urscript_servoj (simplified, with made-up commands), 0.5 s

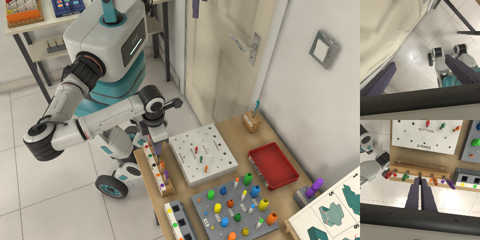R joints 131 73 -116 121 -74 96 5, 359 -331 114, 0 0 -100, 66 -75 0, 6. L joints -8 125 43 109 -45 103 -139, 316 306 285, 0 0 -100, 0 -100 0, 128. Torso joints 270. Base. Camera 618 -839 988, -20 59 -78, 95 33 0
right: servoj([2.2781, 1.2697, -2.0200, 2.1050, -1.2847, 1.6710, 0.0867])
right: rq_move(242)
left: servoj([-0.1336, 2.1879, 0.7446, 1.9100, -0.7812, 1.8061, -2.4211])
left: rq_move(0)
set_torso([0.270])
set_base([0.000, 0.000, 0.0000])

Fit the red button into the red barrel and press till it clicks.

right: rq_move(209)
set_base([0.000, 0.000, 0.0001])
